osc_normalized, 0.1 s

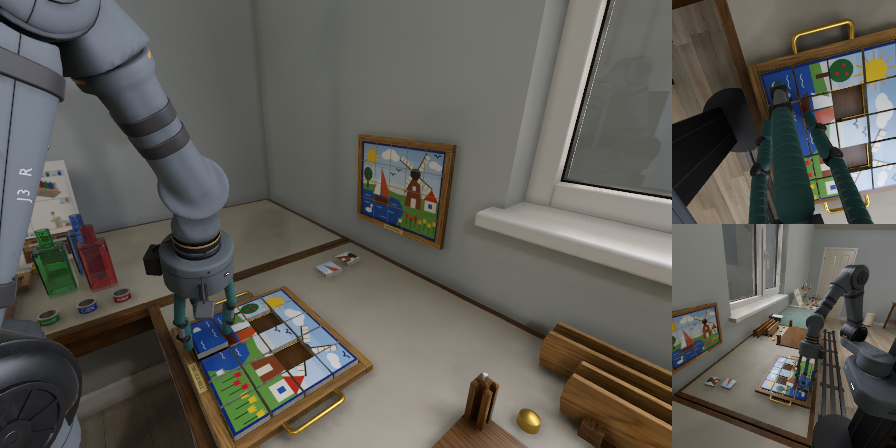R 358 93 50, 3 33 -94, 91 38 16, 61. Base. Camera 218 -410 431, 63 68 -37, 73 -68 -1

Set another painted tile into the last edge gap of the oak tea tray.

[0.001, -0.002, -0.019, 0.000, 0.000, 0.000, 0.11, 0.000, 0.000, 0.000]
